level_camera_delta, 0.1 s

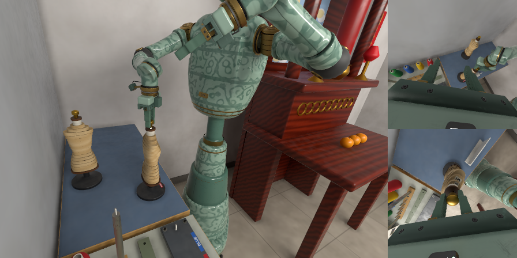R -153 326 740, -1 100 0, 23 0 97, 27. L -23 32 502, -76 64 5, 7 -1 100, 58. Base. Camera 1485, 3 42 91, 100 -8 0

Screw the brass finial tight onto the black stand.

R500500501500500500496 L500500501500500500500 B500500500
